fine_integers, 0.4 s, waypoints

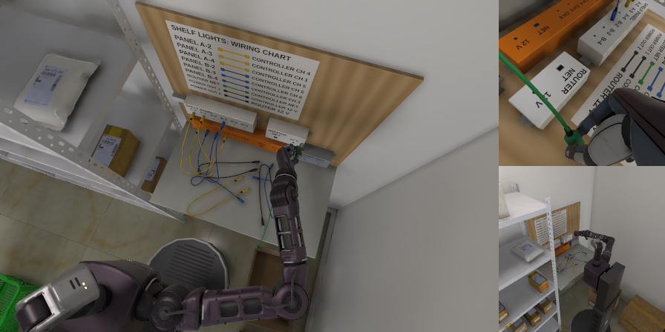R 623 -368 1172, 83 -51 -24, 48 86 -18, 2, tips 13 28 105, 14 48 106, 6 38 54, -9 36 48, -18 34 44. Base. Camera 250 -314 1977, 31 10 -94, 31 -95 1
62258,-36786,117209,3384,18090,-5188,200,1258,2828,10487,1397,4799,10603,551,3778,5384,-895,3622,4780,-1828,3441,4376,0,0,0

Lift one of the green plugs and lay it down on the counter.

60597,-36972,128057,4020,15001,-4450,0,1455,4451,9929,1599,3211,9956,550,3779,5329,-911,3642,4749,-1813,3489,4326,-2,1,0
